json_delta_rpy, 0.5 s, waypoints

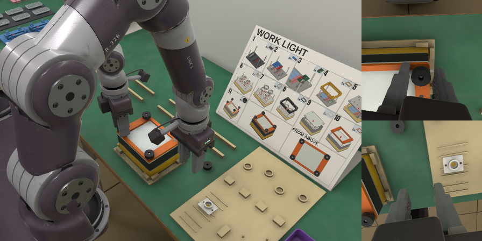R 363 -162 920, 1 1 -100, 1 -100 -1, 34. L 315 72 897, 0 0 -100, 21 98 0, 34. Base. Camera -6 -555 1543, 48 56 -67, 76 -65 0

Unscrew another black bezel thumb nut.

{"right": {"position": {"x": 0.2, "y": 0.0, "z": -0.1}, "rotation": {"roll": -0.2, "pitch": -0.1, "yaw": 0.1}}, "left": {"position": {"x": 0.2, "y": 0.0, "z": 0.2}, "rotation": {"roll": -0.5, "pitch": 0.1, "yaw": 31.4}, "grip": 0.20}, "base": {"forward": -0.3, "left": -0.2, "turn_left": 0.0}}
